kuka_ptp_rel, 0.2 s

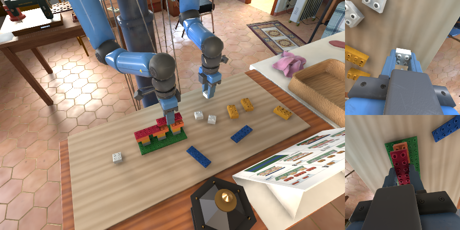R joints -22 5 104 0 -109 -63, 432 -74 910, 0 -1 -100, 100 -8 0, 31. L joints -13 -15 114 0 -99 -73, 338 159 856, 0 0 -100, -100 -7 0, 30. Torso joints 762. Base. Camera 857 -210 1432, -62 22 -75, 41 91 -7

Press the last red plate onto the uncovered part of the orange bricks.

R: PTP_REL {A1 -0.48, A2 0.82, A3 -2.32, A4 -0.15, A5 1.29, A6 -0.73}
R: GRIP(0.2)
L: PTP_REL {A1 0.06, A2 -0.01, A3 -0.01, A4 0.02, A5 0.02, A6 -0.06}
L: GRIP(0.2)
